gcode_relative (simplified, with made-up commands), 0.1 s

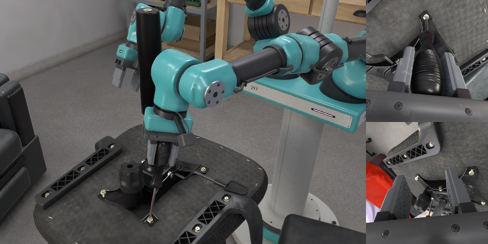R 713 -260 973, 48 -1 -88, -86 21 -47, 49. L 879 52 964, 23 -5 -97, 77 -61 21, 34. Camera 1319 519 1450, -63 -57 -53, -67 74 0

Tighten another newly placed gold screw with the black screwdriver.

T2 G91 G1 X-0.7 Y-0.5 Z-0.1 A2.6 B-0.2 C-11.0 S0.5
